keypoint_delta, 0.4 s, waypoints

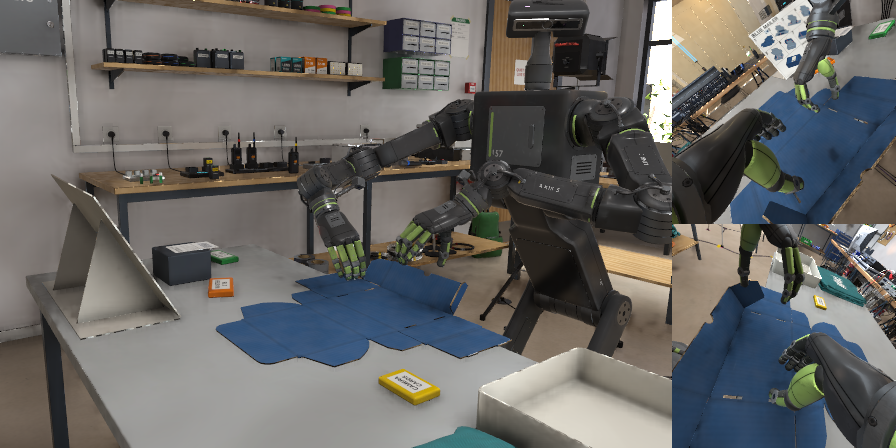R 46 352 1235, 24 97 7, 33 -1 -94, 39, tips 15 19 125, 21 74 126, 4 70 125, -12 75 122, -27 76 109. L 182 302 1149, -21 97 11, 95 18 24, 78, tips 15 0 124, 21 -93 126, 4 -93 125, -12 -94 122, -27 -95 107. Base. Camera 1202, 0 20 98, 100 -1 0

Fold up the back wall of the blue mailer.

R454505514564480485535483508t500514498i500489499m500495499r500493500l500494500 L491505507513500502507506486t500500500i500500500m500500500r500500500l500500501 B500500500
